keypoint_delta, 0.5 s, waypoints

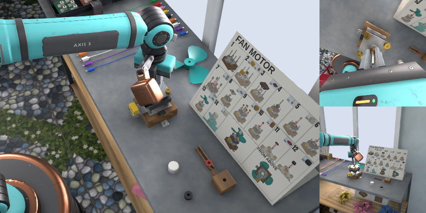R -14 785 651, 0 100 0, 93 0 -37, 15. Camera 926, 0 81 58, 100 0 0

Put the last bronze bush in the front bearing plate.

R499506500515500494487500505
